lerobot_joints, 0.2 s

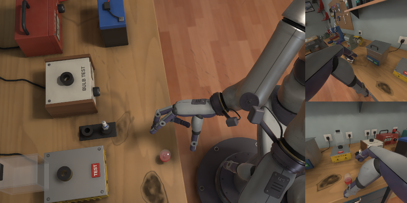R joints -44 24 124 66 -36 -10, 451 43 108, 35 57 -75, 92 -36 15, 106, tips 17 -11 136, 28 114 138, 6 115 138, -11 31 88. L joints -42 -1 89 117 -102 -68, 359 225 336, 39 -2 -92, -23 -97 -7, 106, tips 16 12 136, 28 -115 137, 6 -116 138, -11 -31 88. Camera 488 310 988, 3 -39 -92, -100 -7 -1
{"right_j1.pos": -44.0, "right_j2.pos": 23.6, "right_j3.pos": 124.4, "right_j4.pos": 65.6, "right_j5.pos": -36.3, "right_j6.pos": -10.1, "right_grip.pos": 100, "right_thumb_x.pos": 16.6, "right_thumb_y.pos": -11.4, "right_thumb_z.pos": 136.0, "right_index_x.pos": 28.3, "right_index_y.pos": 113.8, "right_index_z.pos": 137.6, "right_middle_x.pos": 5.5, "right_middle_y.pos": 114.8, "right_middle_z.pos": 137.8, "right_ring_x.pos": -10.9, "right_ring_y.pos": 31.1, "right_ring_z.pos": 88.0, "left_j1.pos": -42.3, "left_j2.pos": -0.9, "left_j3.pos": 88.7, "left_j4.pos": 117.2, "left_j5.pos": -101.6, "left_j6.pos": -67.9, "left_grip.pos": 100, "left_thumb_x.pos": 16.5, "left_thumb_y.pos": 12.4, "left_thumb_z.pos": 135.6, "left_index_x.pos": 28.4, "left_index_y.pos": -114.9, "left_index_z.pos": 137.3, "left_middle_x.pos": 5.5, "left_middle_y.pos": -115.6, "left_middle_z.pos": 137.8, "left_ring_x.pos": -10.9, "left_ring_y.pos": -31.0, "left_ring_z.pos": 88.3}

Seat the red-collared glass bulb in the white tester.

{"right_j1.pos": -44.2, "right_j2.pos": 26.0, "right_j3.pos": 125.1, "right_j4.pos": 62.1, "right_j5.pos": -37.7, "right_j6.pos": -5.6, "right_grip.pos": 82, "right_thumb_x.pos": 16.6, "right_thumb_y.pos": 0.6, "right_thumb_z.pos": 137.0, "right_index_x.pos": 27.3, "right_index_y.pos": 100.8, "right_index_z.pos": 137.6, "right_middle_x.pos": 5.5, "right_middle_y.pos": 102.8, "right_middle_z.pos": 137.8, "right_ring_x.pos": -11.2, "right_ring_y.pos": 31.0, "right_ring_z.pos": 87.8, "left_j1.pos": -42.3, "left_j2.pos": -0.9, "left_j3.pos": 88.7, "left_j4.pos": 117.2, "left_j5.pos": -101.6, "left_j6.pos": -67.9, "left_grip.pos": 100, "left_thumb_x.pos": 16.5, "left_thumb_y.pos": 12.1, "left_thumb_z.pos": 135.8, "left_index_x.pos": 28.4, "left_index_y.pos": -114.9, "left_index_z.pos": 137.3, "left_middle_x.pos": 5.5, "left_middle_y.pos": -115.6, "left_middle_z.pos": 137.8, "left_ring_x.pos": -11.0, "left_ring_y.pos": -31.0, "left_ring_z.pos": 88.1}
